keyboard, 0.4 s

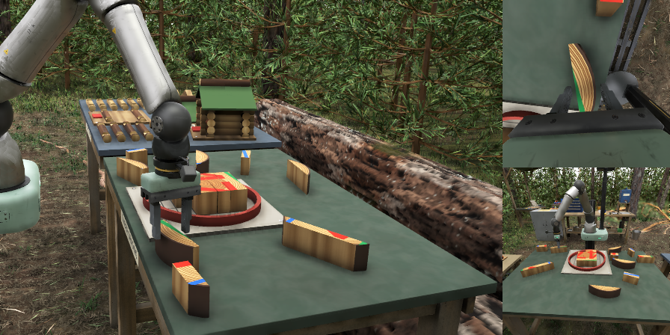R -146 428 1005, 0 100 0, -82 0 -57, 55. Base. Camera 497, 1 28 96, 100 -4 0

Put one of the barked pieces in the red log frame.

> x24
